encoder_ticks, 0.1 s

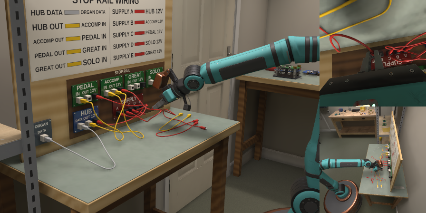R joints 13 -9 119 -26 23 33, 681 -185 945, 68 -34 -65, 45 90 0, 11. Base. Camera 577 1347 1374, 6 -96 -27, -100 -6 1
2198,1941,3404,1753,2315,2421,11,0,0,2048

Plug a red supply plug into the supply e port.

2179,1966,3387,1603,2354,2623,0,0,0,2048
